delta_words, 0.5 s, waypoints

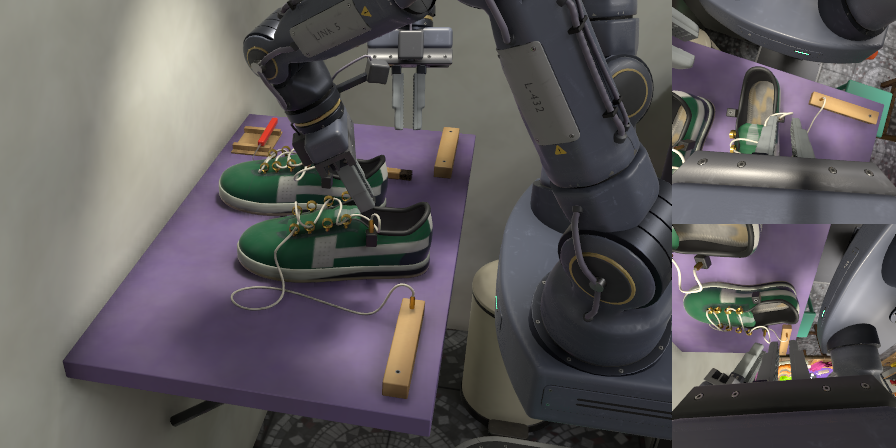R 96 442 953, 0 89 -46, 100 -1 -2, 13. L 34 505 862, 44 90 0, 1 0 -100, 18. Base. Camera 645, 0 54 84, 100 0 0

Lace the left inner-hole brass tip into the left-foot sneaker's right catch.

R left 82 down 39 away 5 tipnear 7 ccw 2 tipright 9 L right 17 down 9 near 63 tipaway 3 ccw 25 tipright 5
